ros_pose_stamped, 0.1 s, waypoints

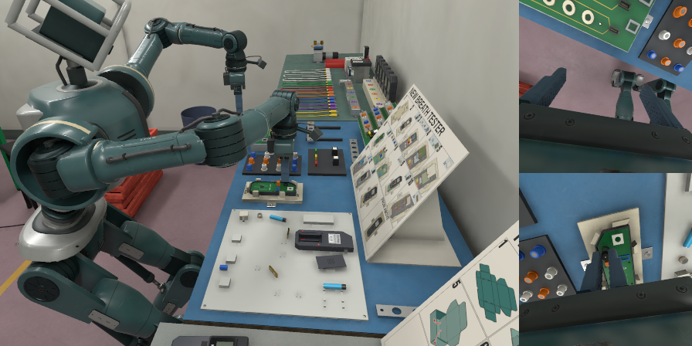R 503 23 48, 0 0 -100, -17 -98 0, 11. L 387 343 146, 0 0 -100, 0 -100 0, 110. Base. Camera 403 -881 567, 3 87 -49, 100 -6 -5
right_pose: {position: {x: 0.5033, y: 0.0227, z: 0.0482}, orientation: {x: 0.996, y: -0.087, z: 0.001, w: 0.002}}
right_gripper: {position: 0.0108}
left_pose: {position: {x: 0.3874, y: 0.3427, z: 0.1457}, orientation: {x: 1.000, y: 0.001, z: 0.000, w: 0.000}}
left_gripper: {position: 0.1100}
base: {forward: 0.0000, left: 0.0000, turn_left: 0.000}

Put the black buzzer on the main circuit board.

right_pose: {position: {x: 0.5040, y: 0.0220, z: 0.0452}, orientation: {x: 0.996, y: -0.090, z: 0.000, w: 0.004}}
right_gripper: {position: 0.0084}
left_pose: {position: {x: 0.3871, y: 0.3417, z: 0.1458}, orientation: {x: 1.000, y: 0.001, z: 0.000, w: 0.000}}
base: {forward: -0.0006, left: -0.0002, turn_left: 0.000}
